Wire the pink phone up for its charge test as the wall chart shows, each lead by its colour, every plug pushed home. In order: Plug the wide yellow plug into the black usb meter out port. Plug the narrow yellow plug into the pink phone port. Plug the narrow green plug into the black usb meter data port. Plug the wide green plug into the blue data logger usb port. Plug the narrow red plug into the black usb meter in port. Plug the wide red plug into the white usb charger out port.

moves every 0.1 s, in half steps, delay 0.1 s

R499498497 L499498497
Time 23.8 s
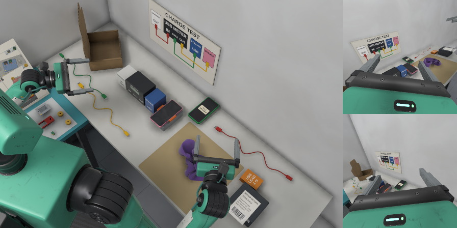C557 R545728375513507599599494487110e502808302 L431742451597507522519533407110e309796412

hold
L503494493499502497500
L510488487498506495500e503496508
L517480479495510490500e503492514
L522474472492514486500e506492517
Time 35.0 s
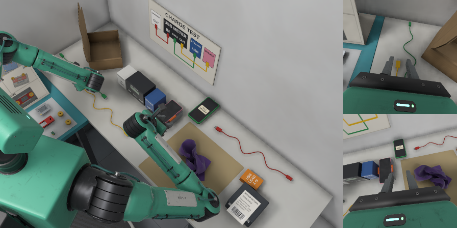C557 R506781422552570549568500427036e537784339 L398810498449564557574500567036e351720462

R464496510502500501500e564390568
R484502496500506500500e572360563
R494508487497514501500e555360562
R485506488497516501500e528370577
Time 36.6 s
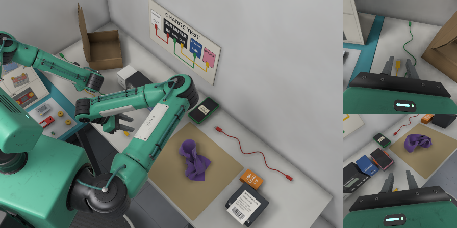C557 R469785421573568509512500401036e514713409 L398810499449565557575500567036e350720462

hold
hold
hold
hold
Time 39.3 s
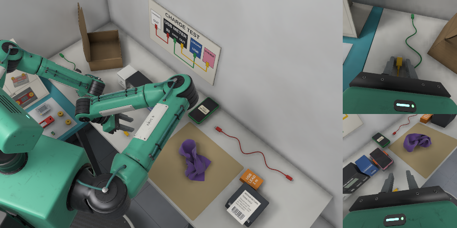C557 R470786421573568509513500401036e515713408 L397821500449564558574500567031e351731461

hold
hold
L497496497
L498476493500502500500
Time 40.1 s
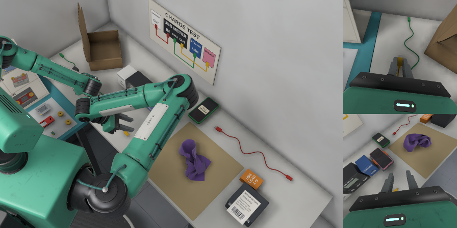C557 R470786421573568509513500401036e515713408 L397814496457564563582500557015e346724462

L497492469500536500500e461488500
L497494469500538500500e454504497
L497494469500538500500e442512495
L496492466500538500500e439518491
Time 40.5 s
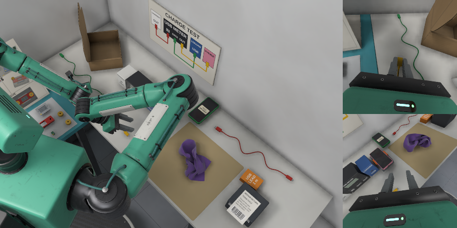C557 R470786421573568509513500401036e515713408 L397813489476564573595500531015e335724461

R498504499500502500500 L498492467500536500500e437514490
R488524508499512502500e478498513 L498492467500536500500e442514488
R478544517499524504500e454492525 L499494465500538500500e447506488
R473554524501530503500e442490527 L497494464500538500500e438510482
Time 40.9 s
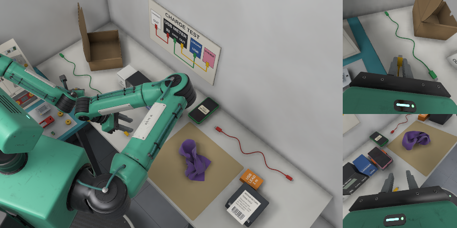C557 R468791423572569502503500400036e510712411 L396812482497564577600500504015e322726459

R473556524501532503500e442498527 L497492464500538500500e434510481
R473556524500530504500e456520519 L497492464500538500500e428516474
R473556524502530505500e469542514 L499492463500538500500e431512473
R472556521502530505500 L500494461501538498500e433512469
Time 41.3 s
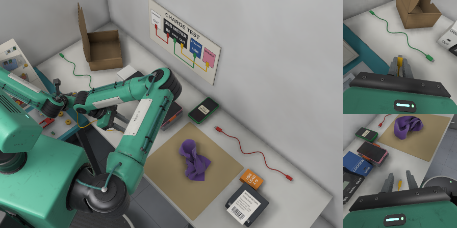C557 R462803429569570485480500402036e499716416 L395810475519564574597500475015e307729453

R475552520500528504500 L499494463500536500500e439508470
R485530511501518503500 L498494478500522500500
R497510503
L503498497
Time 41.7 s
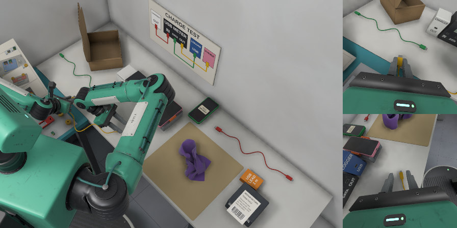C557 R458811432566572476466500406036e496723417 L395810470532564570591500459015e299729449

hold
hold
hold
R507522494500496500496
R514546492500492500500
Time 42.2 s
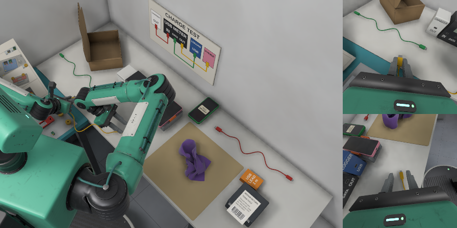C557 R458811432566572477466500406033e496724417 L395810470531564570591500459015e299729449

R514546492499494502500
R508534495499496502500
R503526497
R499520497
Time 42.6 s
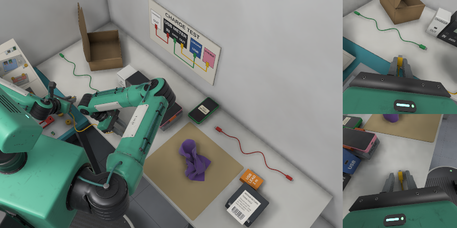C557 R460821431566572479470499405032e496730416 L395810470531564570591500459015e299729449

R499510497
R501508498502500501500
hold
hold
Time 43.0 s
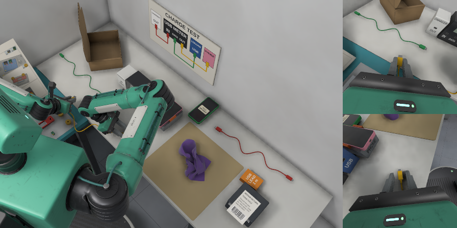C557 R460822431567571479470499404032e495730416 L395810470531564570591500459015e299729449

R501504498
R501500498501502503500
hold
hold
hold
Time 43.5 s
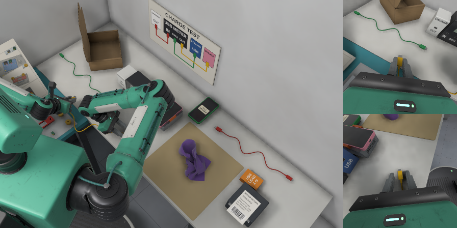C557 R460822431566571478470499405032e495730416 L395810470531564570591500459015e299730449

R501500498502502501468
hold
R501500498
hold
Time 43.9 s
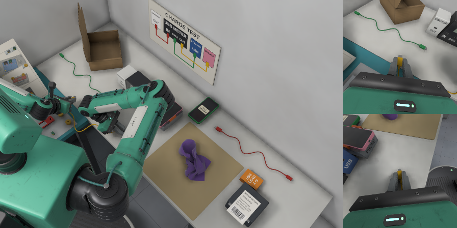C557 R460822431566572478469500405012e495730416 L395809470531564570591500459015e299729449

R503496499 L505498498
R502476501502496501500 L520496499500504500500
R502456501500492500500e506464502 L536492501500508500500
R513460499500482500500 L545490500500510500500
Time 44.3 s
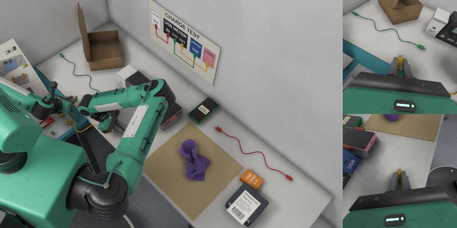C557 R460819431566572480471500404012e496729416 L398809471533564569590500457015e300730450

R526476499500472500500 L546492499500512500500
R532486500500466500500 L545492500500512500500
R532488500500462500500 L547492501500510500500
R530490499500462500500 L545492500500510500500
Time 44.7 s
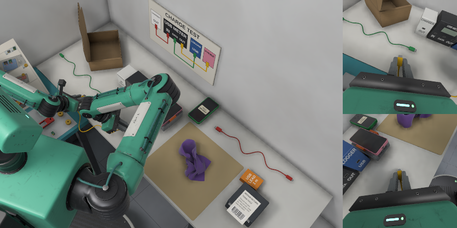C557 R466814432569572495492500400012e500721416 L408808471538564566587500450015e306729453

R532490500500462500500 L545490500500510500500
R532490500500462500500 L545490500500510500500
R530490499500462500500e521466489 L545492500500510500500
R529490498500464500500e532474485 L545492500500510500500
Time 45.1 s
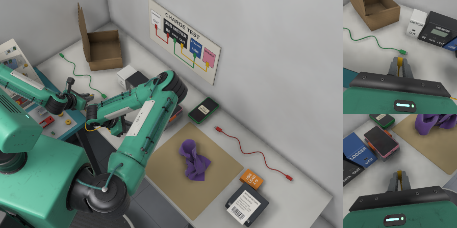C557 R473812432567572517525500403012e506713413 L419806472544564563582500443015e315727456

R529490498500462500500e548492476 L545492500501510498500
R530490499500462500500e557502469 L545492500500510500500
R528492500500462500500e561508464 L543492500500510500500
R528492500500464500500e566510457 L543490500500512500500e536490507
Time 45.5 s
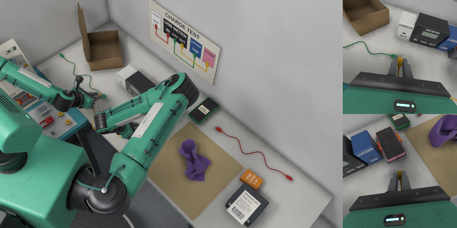C557 R480810433559572535552500414012e518712406 L429805472548564559577500437015e322726459

R526492499502466501500e564508456 L542490502500510500500e535486509
R523498502502472501500e552508460 L545492500500510500500e538488508
R519506505500482500500e537510471 L543494500500510500500
R517512511500490500500e534524473 L543492500500510500500
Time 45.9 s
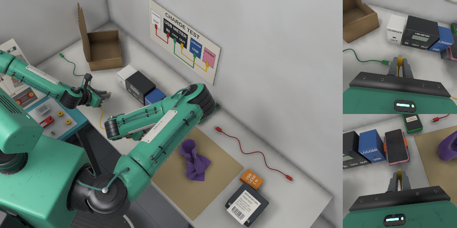C557 R485810434551572547568500427012e529714398 L438803473553565555572500431015e330723460

R515514512e528534477 L539492500500510500500
R508510507e517526485 L523494501
R502500501
hold
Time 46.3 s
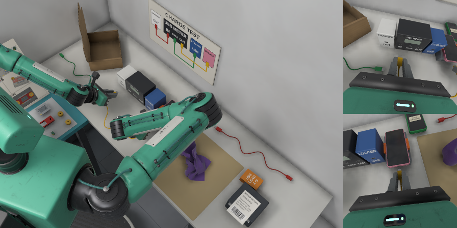C557 R487812436550572548569500428012e533719395 L444802473555565553569500428015e334722461

hold
hold
hold
R504500506e504508495
R509502510e513512488
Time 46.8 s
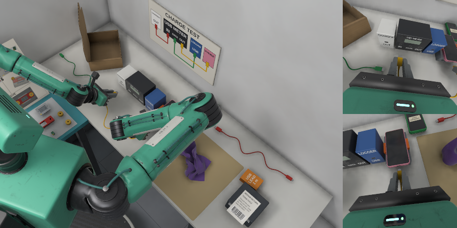C557 R487812436550572548569500428012e534719394 L444803473555565553569500428015e334722461

hold
hold
hold
hold
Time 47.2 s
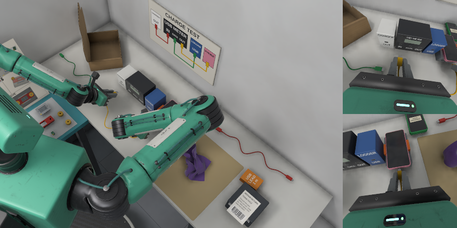C557 R489813437550572548569500428012e535720393 L444802473555565553569500428015e334722461

R501498498
hold
Re505514493
R500498500e511522487
R503498503e511518487
R507498505e508510490
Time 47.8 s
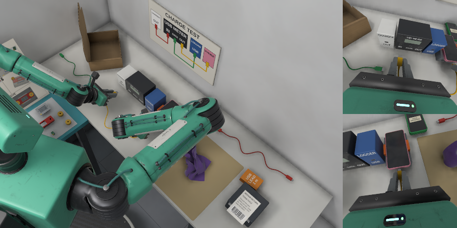C557 R489813437550572548569500428012e537723391 L444803473555565553569500428015e334722461

R509498505
R508498507
R509498510503500499500
R513498511
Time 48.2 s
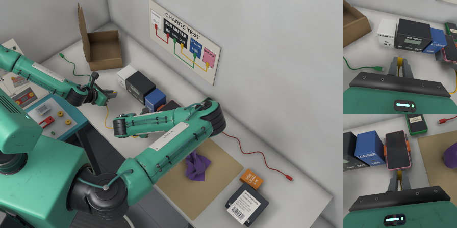C557 R490813438549573547569500428012e538723390 L444802473555565553569500428015e334722461

R515498512
R515498512
hold
L501500498
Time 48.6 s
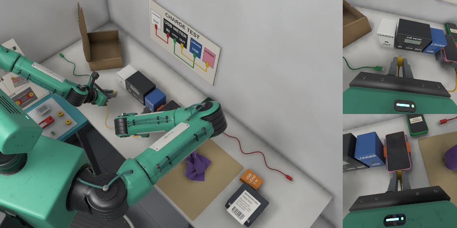C557 R490813438549573548570500428012e538723389 L444802473555565553569500428015e334722461

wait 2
R503498503
R497498497
hold
R497498497
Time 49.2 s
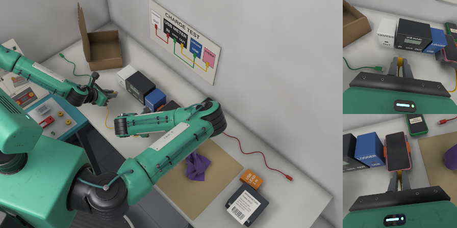C557 R490813438550572548569500428012e538724390 L444803473555565553569500428015e334722461

hold
hold
R497498497500500500516
hold
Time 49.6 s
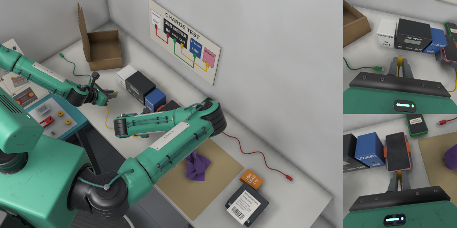C557 R490813438550572548569500428012e538724390 L444803473555565553569500428015e334722461

hold
hold
R499492497 L506500496
R494466493 L543508483
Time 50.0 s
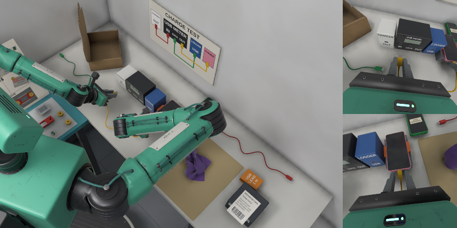C557 R490812438550572548569500428028e538723390 L444803473555565553569500428015e334722461

R492436493501496498508 L581516469
R506420507501486498500 L595518466503498499500
R521410523503478497500 L589520470
R529404535506472496500 L567524488
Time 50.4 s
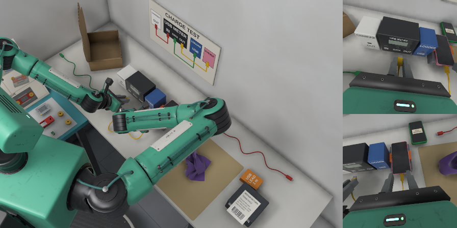C557 R491796440546571554576500435036e542712385 L463807467555564554570500428015e354729461

R532402540507470494500e534424440 L541524505
R531402542507468494500 L516516508
R530402544506468496500 L501504503
R533402543506468496500
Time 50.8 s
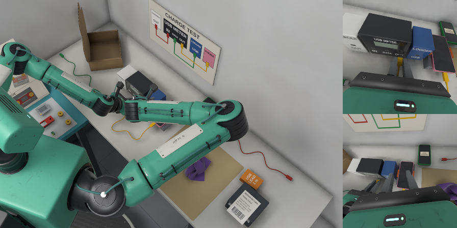C557 R499775450534567566589500455036e550697370 L469811468555564554570500428015e359732460

R530410539508470497500
R517442524505482498500
hold
hold
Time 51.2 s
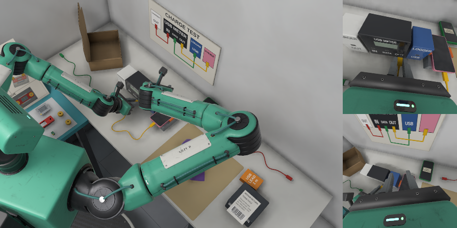C557 R503762455525564573595500468036e554692359 L469811468555564554570500428015e359732460

hold
R498498499
hold
hold
hold
